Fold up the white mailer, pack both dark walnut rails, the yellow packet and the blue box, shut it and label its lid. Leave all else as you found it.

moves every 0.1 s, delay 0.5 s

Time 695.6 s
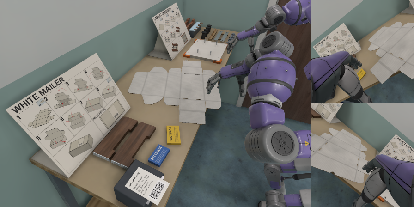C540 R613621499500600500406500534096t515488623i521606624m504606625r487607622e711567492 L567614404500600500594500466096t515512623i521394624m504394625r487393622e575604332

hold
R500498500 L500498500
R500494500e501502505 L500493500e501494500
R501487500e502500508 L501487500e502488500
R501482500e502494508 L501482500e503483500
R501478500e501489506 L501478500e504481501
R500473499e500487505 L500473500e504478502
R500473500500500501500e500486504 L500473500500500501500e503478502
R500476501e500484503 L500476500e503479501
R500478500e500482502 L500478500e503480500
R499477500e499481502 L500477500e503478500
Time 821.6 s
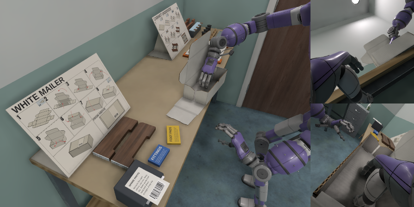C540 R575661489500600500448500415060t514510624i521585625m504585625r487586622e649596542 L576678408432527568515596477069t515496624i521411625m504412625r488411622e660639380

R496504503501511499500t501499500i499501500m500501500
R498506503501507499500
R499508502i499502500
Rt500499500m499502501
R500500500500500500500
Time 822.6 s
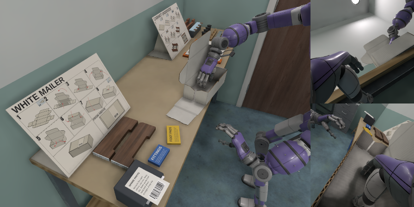C540 R573661489500600500435500424061t515508624i522584625m504585625r487586622e650596542 L576678408432527568515596477069t515496624i521411625m504412625r488411622e660639380

R499506502501501499500
R499509503
hold
R502509503501499498500
R504509501501495499500
R507509499501490499500t499501500
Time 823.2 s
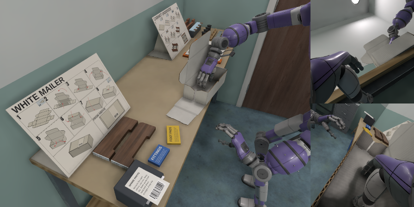C540 R573661489500600500435499424063t515508624i521586625m504586625r487586622e651596542 L576678408432527568515596477069t515496624i521411625m504412625r488411622e660639380

R510509497501488499500
R510509497501489498500
R508509498501492498500i500499501
R506509499m502501502
hold
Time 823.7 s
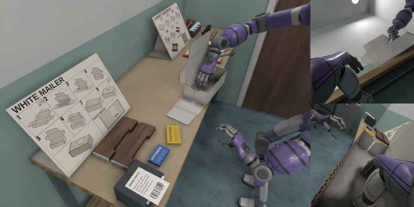C540 R573661489499600500438500421063t517508624i521586625m503586625r487586622e650596542 L576678408432527568515596477069t515496624i521411625m504412625r488411622e660639380

Ri502499500
R505509499t500498501m502501501 L496496500500502499500t500498500i500501500r500503500
Ri502499500 L487482502498507495500t500493500i500504500m500502500
Ri501499500 L477469503496513491500t500497500i500503500m500503500
Rm502501501 L473462503496515490500t500493500i500504500
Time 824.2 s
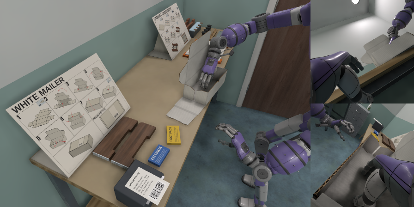C540 R575661488499600500448500414062t515509624i520586626m503586625r487586622e650596542 L576678408432527568515596477069t515496624i521411625m504412625r488411622e660639380

Rt501497500 L472461504497515490500t500501500i500501500
L473462504496515490500
L472463505496514490500i500499500e470491464
Rt502497499 L470466508496513490500
L468472513495510491500
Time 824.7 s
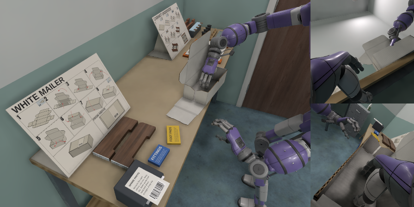C540 R575661488499600501448500414061t514509625i522585626m504586625r487586622e649596542 L570670409444535575520594471062t515491624i521414625m504414625r488414622e660638376

L463482521493506493500
Rt501500500i499500500 L459491528492502494500
Rt500501500 L456495532491500494500
Rm501501501 L457496531492499495500e455493505
L458499530494499496500
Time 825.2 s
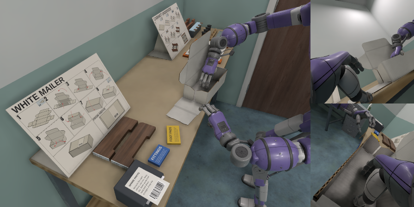C540 R575661488499600500448500414062t514508624i522585625m504585625r487586622e649596542 L557652413471549583528587459062t515492624i521415625m504415625r488414622e647634359

Rt500502500 L459503529496499498500
L460505529497499498500
Rt500502501 L460505529497500498500
L460504529497500499500
Rt500502501 L464505526497500499500
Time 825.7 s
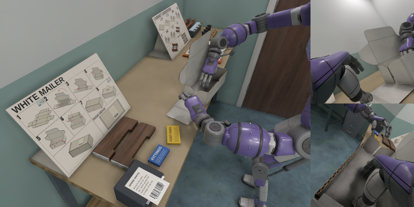C540 R575661488499600500448499414064t515507624i521586625m504586625r487586622e650596542 L536648427480562576535577446062t515492624i521415625m504415625r488414622e624631357

L479510516
Rt500503500 L493515506499499500500
L500517500
L502514499
L505509496
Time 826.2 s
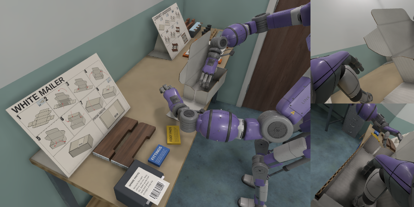C540 R575661488499600500448500414064t515507625i521586625m504586625r487586622e650596542 L516650441483566573537573443062t515492624i521415625m504415625r488414622e602627371

Rt501503500m501500502 L509505493499499500500
L511503490500496500500t500503500
L512502489500493500500t500506500e523509482
Ri500499500 L512502487500491499500e527510481
Rm500500501 L512502487500489499500t500508500e529510482
